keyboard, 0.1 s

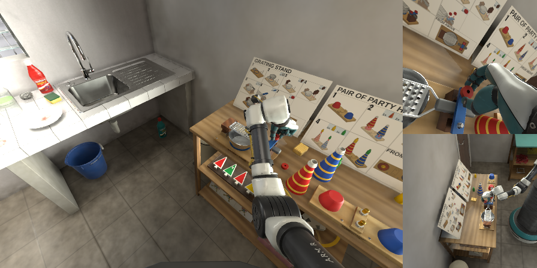R 311 520 514, -1 100 1, 84 0 54, 20, tips 15 31 124, 23 69 125, 5 65 125, -9 40 59, -21 40 53. Base. Head -1 43. Camera 657, 0 70 71, 100 0 0

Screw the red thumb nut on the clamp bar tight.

> e11 x15
